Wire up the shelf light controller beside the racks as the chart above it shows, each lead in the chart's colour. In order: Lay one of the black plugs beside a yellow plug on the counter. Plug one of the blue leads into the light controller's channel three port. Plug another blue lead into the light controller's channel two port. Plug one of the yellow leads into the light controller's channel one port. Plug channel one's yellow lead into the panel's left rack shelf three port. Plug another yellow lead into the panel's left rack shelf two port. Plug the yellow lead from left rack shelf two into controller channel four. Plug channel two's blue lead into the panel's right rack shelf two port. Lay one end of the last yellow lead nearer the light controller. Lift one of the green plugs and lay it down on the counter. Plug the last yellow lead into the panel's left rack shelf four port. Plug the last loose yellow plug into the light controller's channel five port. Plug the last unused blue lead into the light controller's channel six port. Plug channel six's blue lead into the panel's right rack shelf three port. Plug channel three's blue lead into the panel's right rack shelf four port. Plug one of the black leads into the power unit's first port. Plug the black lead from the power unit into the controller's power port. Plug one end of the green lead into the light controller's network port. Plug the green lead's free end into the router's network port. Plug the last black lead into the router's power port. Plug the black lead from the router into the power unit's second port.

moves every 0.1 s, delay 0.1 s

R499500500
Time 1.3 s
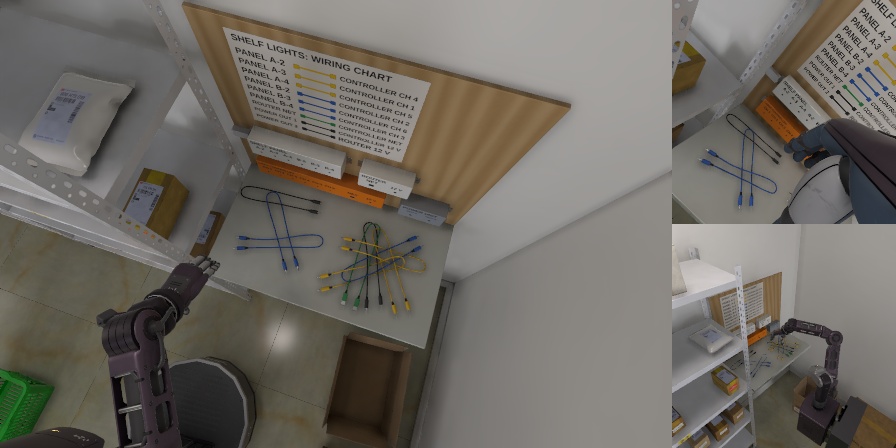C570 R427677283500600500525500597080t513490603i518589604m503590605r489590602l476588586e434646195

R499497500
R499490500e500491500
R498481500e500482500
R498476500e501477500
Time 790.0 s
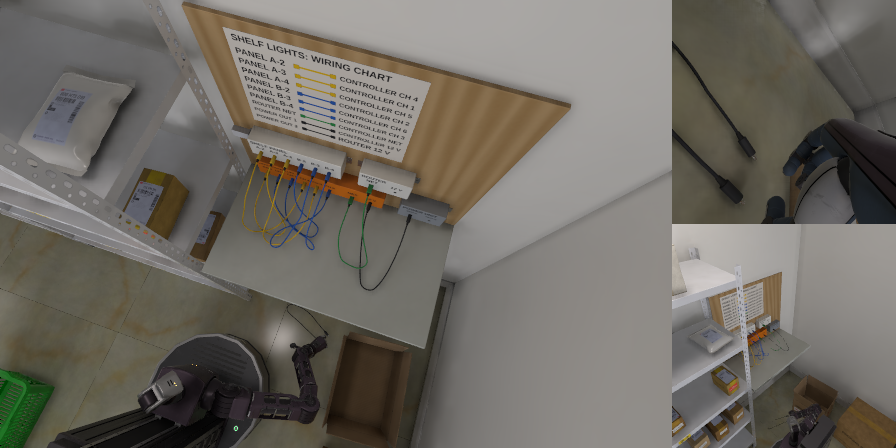C570 R481975255518597482568501574012t514522591i514557592m506536563r491533556l482533550e469884196

R509526499
R504513499
R502504500
hold
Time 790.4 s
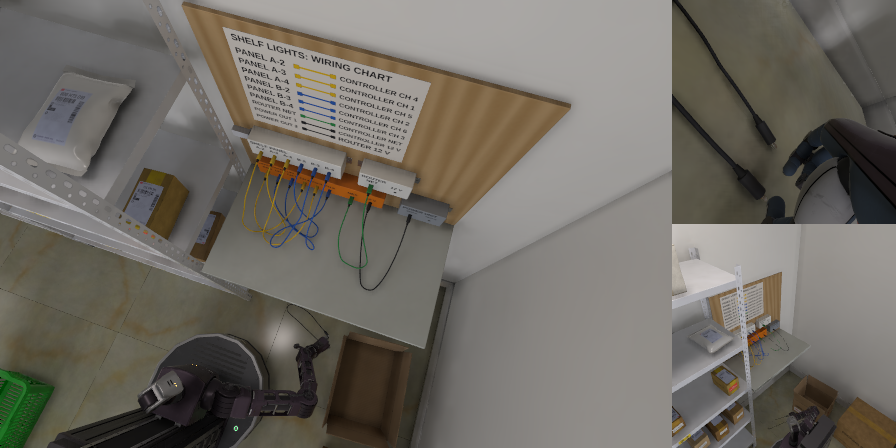C570 R484985255519597482568500573012t514522591i514557592m506536563r491533556l482533550e466892200

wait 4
R501499500
hold
hold
hold
R496503502500499499500t500502499i500497499m500500499
R493507504t500506498i501493497m500500498r500501498l501500498
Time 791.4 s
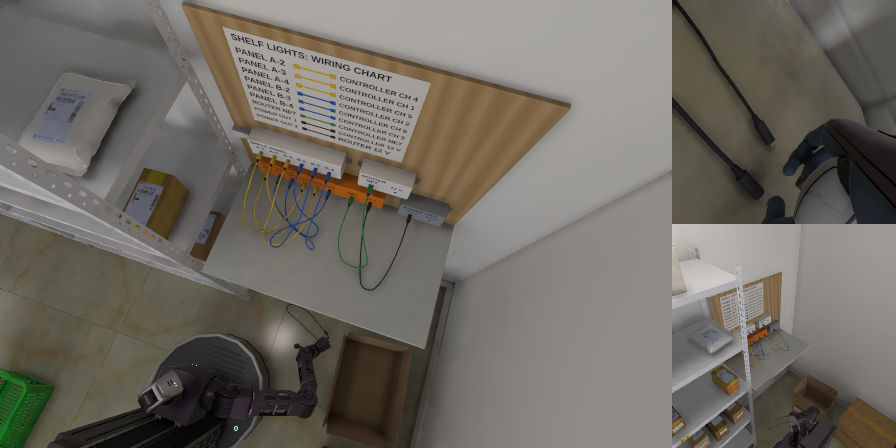C570 R484985255519597483568500573012t514522591i514557592m506536563r491533556l482533550e466892200

R491510504500498500500t500503499i500497499m500500499r500501500l501500500
R493510503500498500500t500506498i501494498m500500498r500501498l500500498
R496511502t500499501i500502501m500500501r500500501l500500501
R499511501
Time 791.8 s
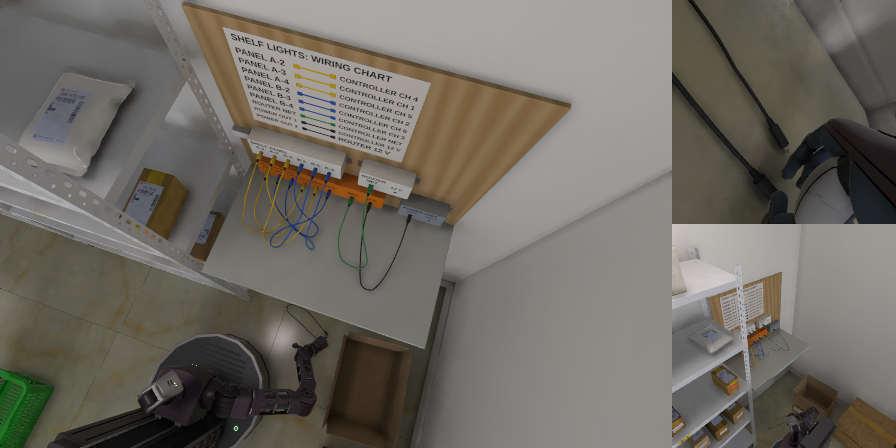C570 R482988256520597483566500575005t515526589i515552590m506536561r491534555l482533549e465895201

R500509500
R500507500
hold
R500501500
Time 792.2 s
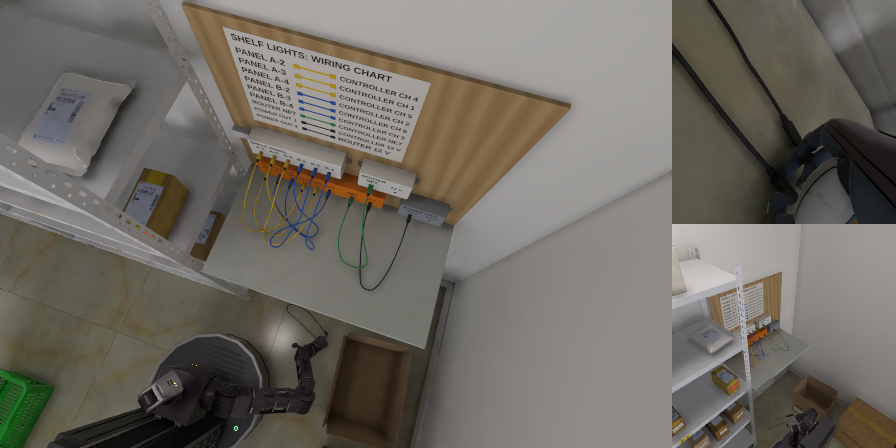C570 R481992256520597483566500575007t514525590i515554591m506536562r491534555l482533550e463898203

hold
hold
Ri499501501
R500501500
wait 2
Rt500505500i500496501
hold
Ri500495500
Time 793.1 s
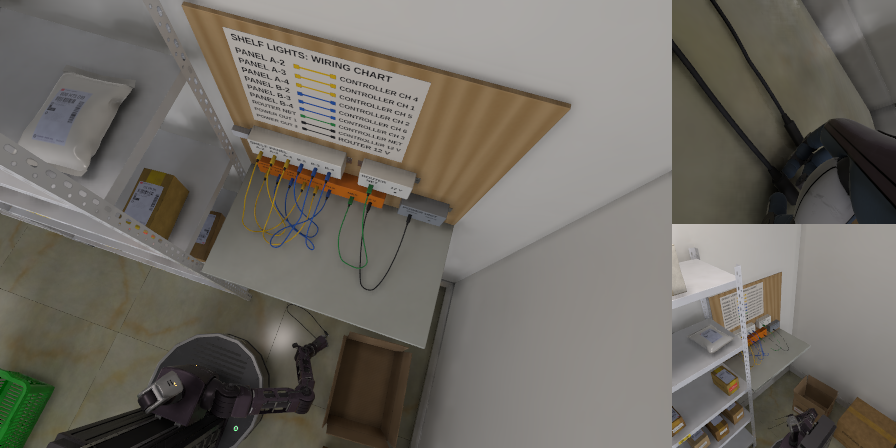C570 R481993256520597483566500575007t514526590i515553591m506536562r491534555l482533550e463898203

Ri501495500
R499502499t500498499i500499499
Rt501501498i501497498m500500498r500500498l500500498
Rm500500497
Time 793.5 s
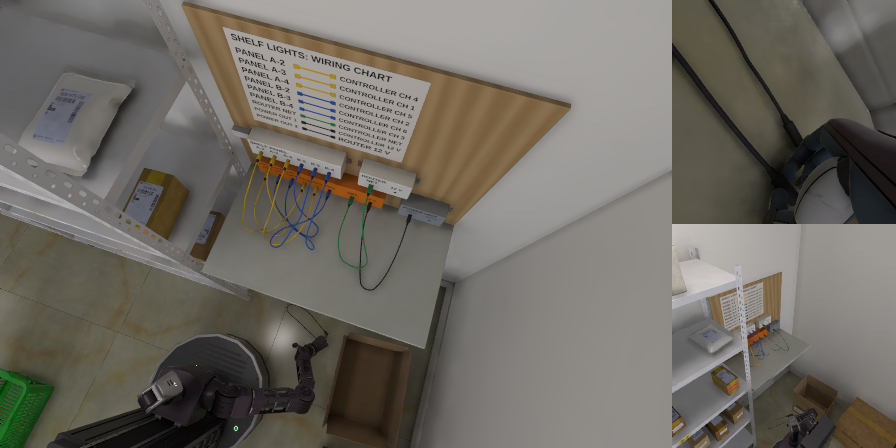C570 R481993256520597483566499575002t514528591i515550592m506536562r491534555l482533550e463898203

R499499500t500503499i500497500r500500497l501500498
R499497500i500497500m500500497l501501498
R500497500t500503499m500500497r500500498
Rt500502499r500500498l500500498
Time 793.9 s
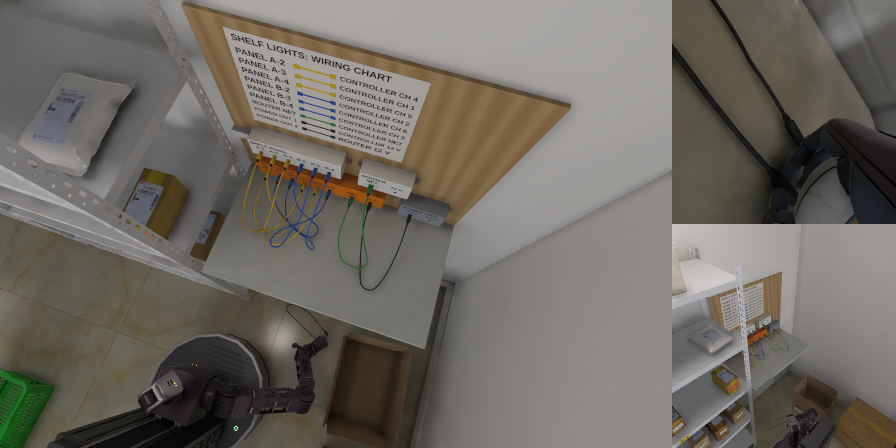C570 R481993256520597483566500575002t515528590i515549591m506536559r491534553l482533548e463898203

Rt500502500i500498500l500500498
Rr500501499
hold
R500498500t501503499i501497499
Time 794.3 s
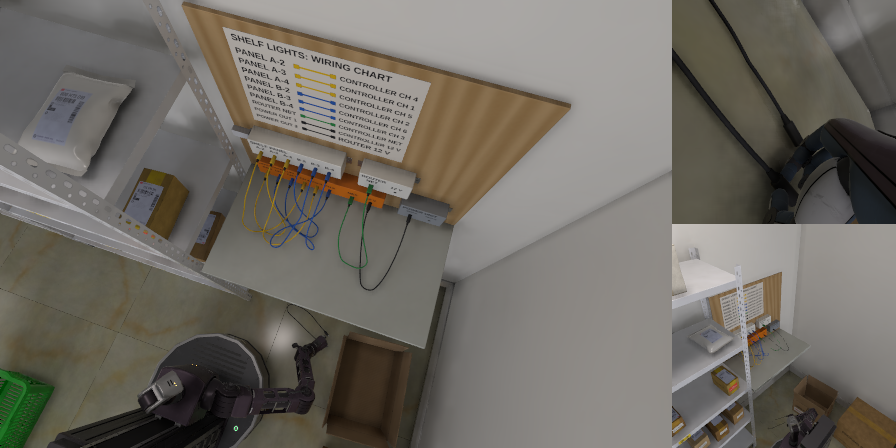C570 R481992256520597483566500575002t514528590i515549592m506536557r492534551l482534545e463898202

R500495500
R500492500
R500490500
R500489500
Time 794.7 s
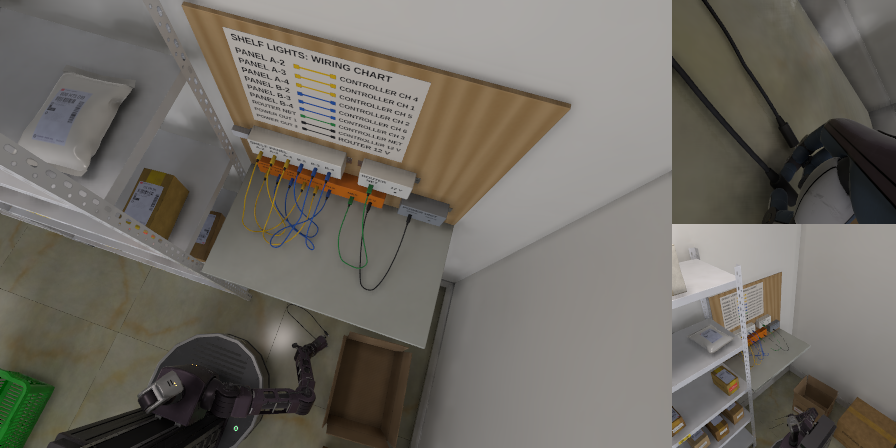C570 R481990256520597483566500575002t515528590i516549592m506536557r492535551l482534545e464897202

R500487500
R499483500499498499500
R497478501498495497500
R498472500497492494500
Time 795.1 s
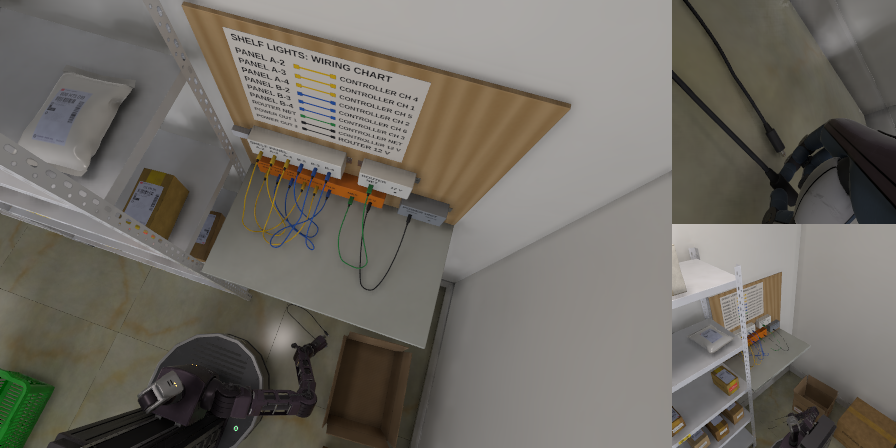C570 R481984256521596483565500576002t515528590i516549592m506536557r492535551l482534545e466893200

R498466500497489491500
R500463498497487489500
R502461497497486488500
R503462496497486489500t500504499l500500501
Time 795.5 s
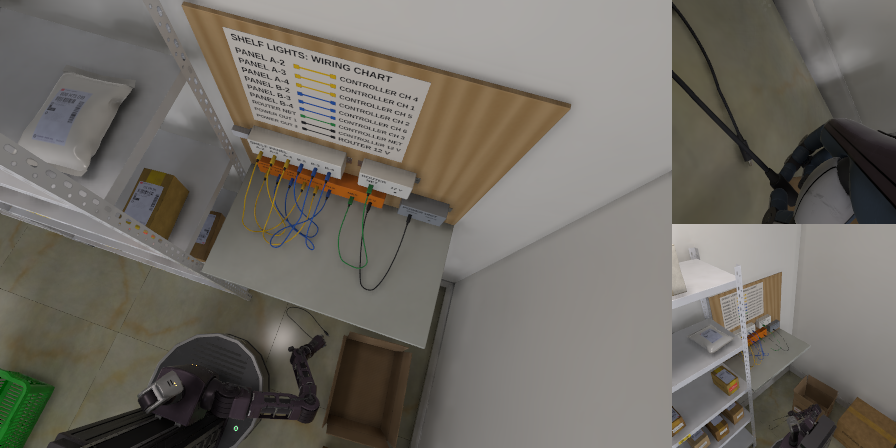C570 R481971256535592483552496585002t515528590i516549592m506536557r492535551l482534545e469885197

R504462495498486489500i500496498
R505463494498486489500m500501499r500500499l500501500
R506463494499486488500t501505498i501495498l500501499
R506463494499486488500m500501498r500501498
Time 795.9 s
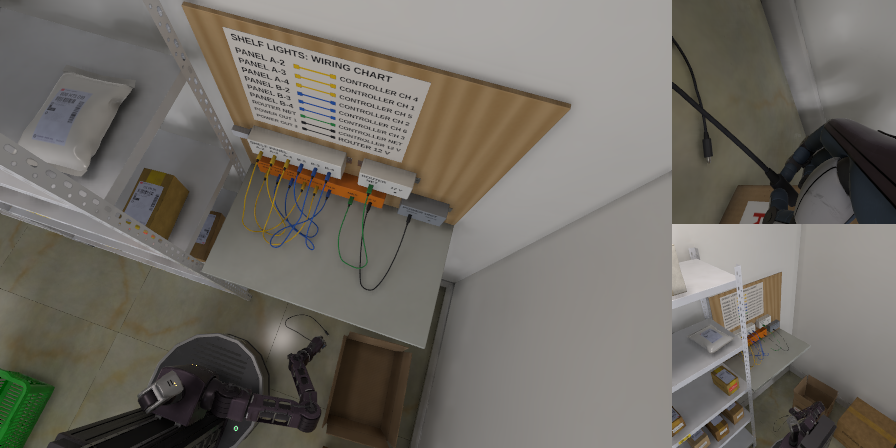C570 R483955254552585489533492594002t515528591i515549592m506537556r492535550l482534546e471875191

R506463493500486489500l500500499
R506464493500486489500
R506464493501485489500i500496498
R507465493501485489500i500495497
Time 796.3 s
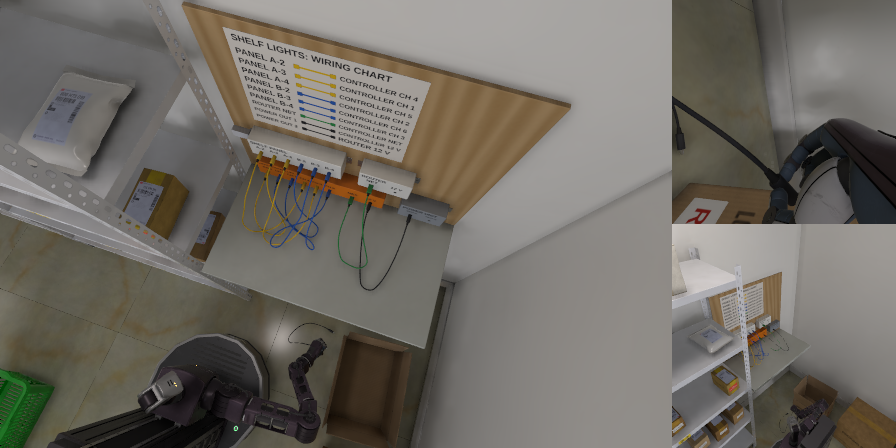C570 R486940252566575500513489599002t515529591i516548592m506538555r492536549l481534544e471862185

R507464493502486489500i500496498e492469484
R506469494502488490500t500504498
R505475496502490492500t500502499i500497499m500500501r500500501
R503485497501493496500t500503499m500499502r500499501l501500501
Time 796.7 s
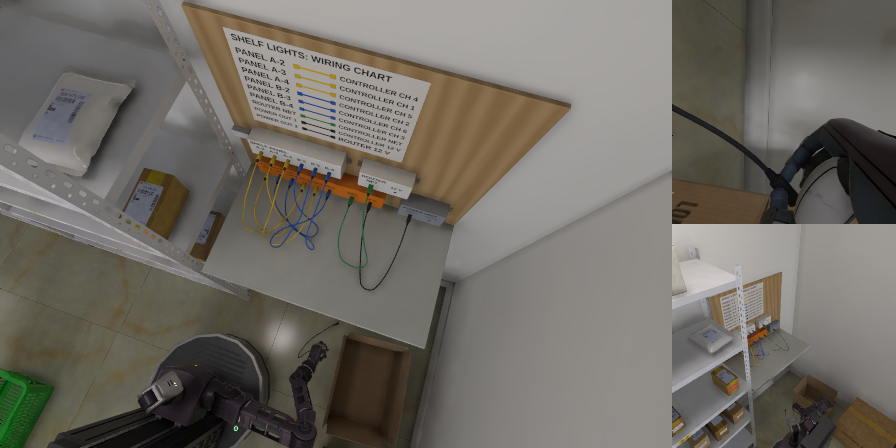C570 R489927249575565515493486599002t515528591i515548592m506538555r492536549l481534544e468849179

R501493499500497498500
Rr500499501
hold
hold
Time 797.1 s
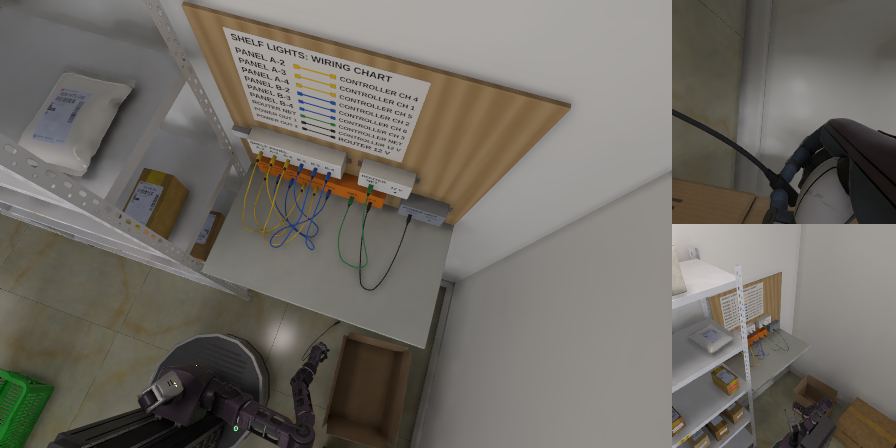C570 R489924249576563518488487598002t515528591i515549592m506537556r492535550l482534545e466845177

hold
hold
hold
hold
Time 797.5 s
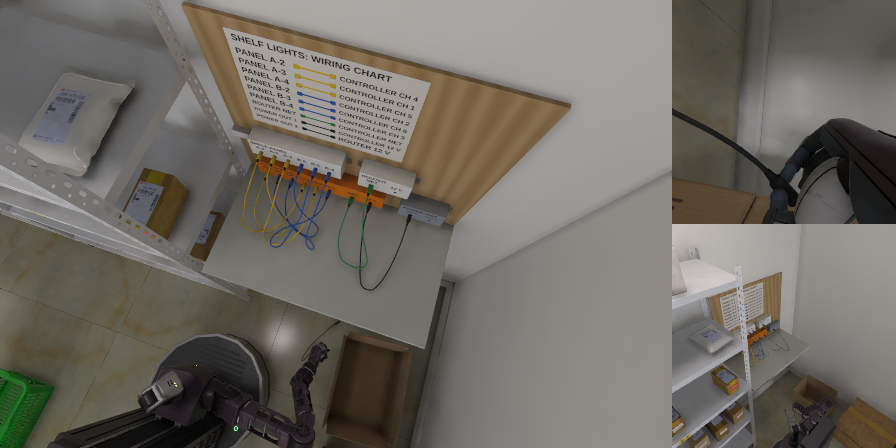C570 R489924249576563518488487598002t515528591i515549592m506537556r492534550l482534545e466845177

hold
hold
hold
R498512501499500502500
R497527502498500504500
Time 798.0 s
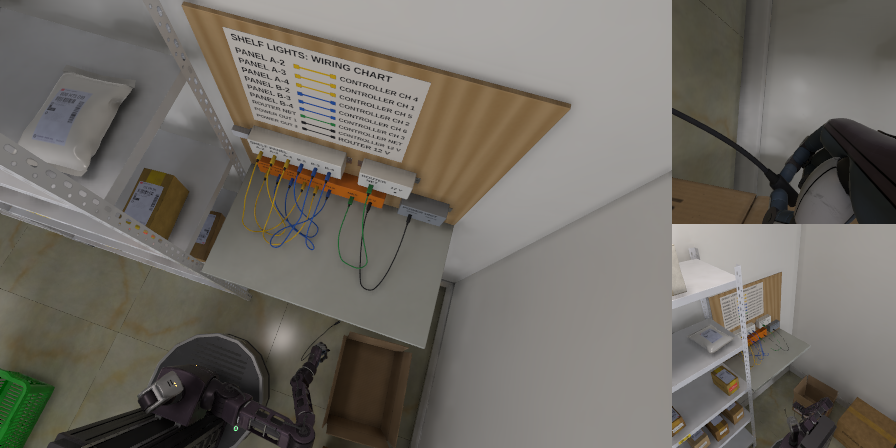C570 R489924249576563518488486598002t515528591i515549592m506537556r492534550l482534545e466845177

R494541504495499510500
R493548506492499514500
R492552507490499516500
R491556508490499517500
